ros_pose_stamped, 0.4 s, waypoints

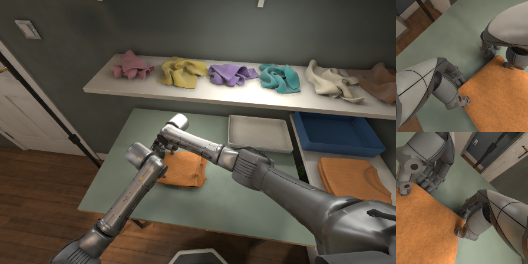R 624 125 820, 2 -16 -99, 20 97 -15, 33, tips 14 26 134, 25 74 135, 6 75 135, -12 75 132. L 500 153 830, -8 -51 -86, -36 -79 50, 38, tips 14 -23 134, 25 -78 135, 6 -78 135, -11 -79 131. Base. Camera 133 -3 1557, 65 -4 -76, -6 -100 0
right_pose: {position: {x: 0.6244, y: 0.1250, z: 0.8201}, orientation: {x: 0.099, y: 0.992, z: -0.079, w: 0.019}}
right_gripper: {position: 0.0326}
right_thumb: {thumb_x: 0.0145, thumb_y: 0.0257, thumb_z: 0.1341}
right_index: {index_x: 0.0247, index_y: 0.0741, index_z: 0.1355}
right_middle: {middle_x: 0.0061, middle_y: 0.0750, middle_z: 0.1351}
right_ring: {ring_x: -0.0116, ring_y: 0.0748, ring_z: 0.1315}
left_pose: {position: {x: 0.5003, y: 0.1529, z: 0.8303}, orientation: {x: 0.946, y: -0.185, z: 0.012, w: 0.265}}
left_gripper: {position: 0.0382}
left_thumb: {thumb_x: 0.0141, thumb_y: -0.0234, thumb_z: 0.1337}
left_index: {index_x: 0.0248, index_y: -0.0777, index_z: 0.1353}
left_middle: {middle_x: 0.0063, middle_y: -0.0780, middle_z: 0.1351}
left_ring: {ring_x: -0.0115, ring_y: -0.0788, ring_z: 0.1313}
base: {forward: 0.0000, left: 0.0000, turn_left: 0.000}

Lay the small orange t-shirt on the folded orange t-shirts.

right_pose: {position: {x: 0.6234, y: 0.1230, z: 0.8198}, orientation: {x: 0.099, y: 0.992, z: -0.079, w: 0.019}}
right_gripper: {position: 0.0223}
right_thumb: {thumb_x: 0.0155, thumb_y: 0.0320, thumb_z: 0.1343}
right_index: {index_x: 0.0248, index_y: 0.0695, index_z: 0.1353}
right_middle: {middle_x: 0.0061, middle_y: 0.0700, middle_z: 0.1351}
right_ring: {ring_x: -0.0113, ring_y: 0.0694, ring_z: 0.1315}
left_pose: {position: {x: 0.5001, y: 0.1510, z: 0.8283}, orientation: {x: 0.946, y: -0.185, z: 0.012, w: 0.265}}
left_gripper: {position: 0.0293}
left_thumb: {thumb_x: 0.0151, thumb_y: -0.0274, thumb_z: 0.1337}
left_index: {index_x: 0.0248, index_y: -0.0727, index_z: 0.1353}
left_middle: {middle_x: 0.0063, middle_y: -0.0730, middle_z: 0.1351}
left_ring: {ring_x: -0.0115, ring_y: -0.0738, ring_z: 0.1313}
base: {forward: 0.0000, left: -0.0001, turn_left: 0.000}
